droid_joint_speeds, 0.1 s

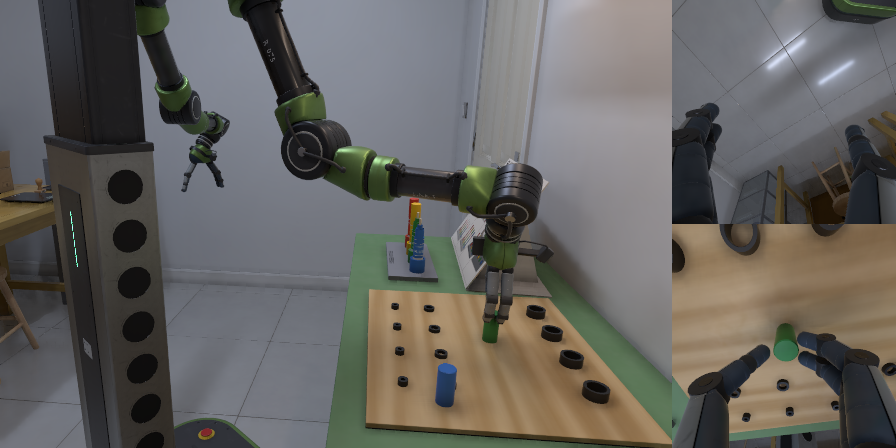R joints 70 17 71 39 -98 78, 309 -639 69, 0 0 -100, -82 -57 0, 28, tips 0 -23 146, 12 22 147, -12 22 147. L joints 41 32 53 -28 -115 -46, 442 593 98, 0 0 -100, -100 0 0, 126, tips 0 75 145, 12 -74 147, -12 -74 147. Torso joints 765. Base. Camera -451 -983 433, 69 68 -26, 70 -71 2

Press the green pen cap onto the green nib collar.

[0.02, -0.01, -0.03, 0.00, 0.02, -0.04, 0.85, 0.000, 0.013, 0.000, 0.000, -0.013, 0.000, 0.000, -0.013, 0.000, 0.00, 0.00, 0.00, 0.00, 0.00, 0.00, 0.00, 0.000, 0.000, 0.000, 0.000, 0.000, 0.000, 0.000, 0.000, 0.000, 0.000, 0.000, 0.000, 0.00]
